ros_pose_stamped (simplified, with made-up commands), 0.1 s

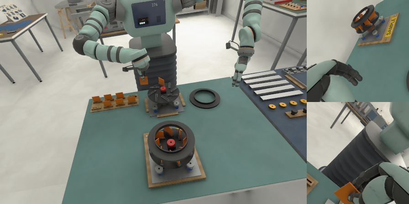R 351 -94 149, -2 0 -100, -99 13 2, 0, tips 13 34 104, 20 45 105, 5 45 105. L 530 331 173, 0 0 -100, -87 50 0, 46, tips 13 -10 104, 20 -68 105, 6 -69 105. Base. Camera 1099 -88 644, -74 3 -67, 13 99 -10
right_pose: {position: {x: 0.3505, y: -0.0940, z: 0.1492}, orientation: {x: 0.660, y: -0.751, z: -0.004, w: 0.007}}
right_gripper: {position: 0.0000}
right_thumb: {thumb_x: 0.0130, thumb_y: 0.0339, thumb_z: 0.1040}
right_index: {index_x: 0.0202, index_y: 0.0450, index_z: 0.1051}
right_middle: {middle_x: 0.0052, middle_y: 0.0447, middle_z: 0.1048}
left_pose: {position: {x: 0.5303, y: 0.3308, z: 0.1729}, orientation: {x: 0.500, y: -0.866, z: -0.001, w: 0.000}}
left_gripper: {position: 0.0461}
left_thumb: {thumb_x: 0.0131, thumb_y: -0.0100, thumb_z: 0.1042}
left_index: {index_x: 0.0198, index_y: -0.0682, index_z: 0.1052}
left_middle: {middle_x: 0.0056, middle_y: -0.0690, middle_z: 0.1053}
base: {forward: 0.0000, left: 0.0000, turn_left: 0.000}

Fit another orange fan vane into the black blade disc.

right_pose: {position: {x: 0.3664, y: -0.0547, z: 0.1616}, orientation: {x: 0.639, y: -0.769, z: -0.007, w: 0.008}}
right_thumb: {thumb_x: 0.0140, thumb_y: 0.0452, thumb_z: 0.0995}
right_index: {index_x: 0.0188, index_y: 0.0392, index_z: 0.1029}
right_middle: {middle_x: 0.0051, middle_y: 0.0395, middle_z: 0.1022}
left_pose: {position: {x: 0.5302, y: 0.3309, z: 0.1730}, orientation: {x: 0.500, y: -0.866, z: -0.001, w: 0.000}}
left_gripper: {position: 0.0462}
left_thumb: {thumb_x: 0.0137, thumb_y: -0.0098, thumb_z: 0.1042}
left_index: {index_x: 0.0198, index_y: -0.0688, index_z: 0.1050}
left_middle: {middle_x: 0.0054, middle_y: -0.0694, middle_z: 0.1049}
base: {forward: 0.0000, left: -0.0001, turn_left: 0.000}
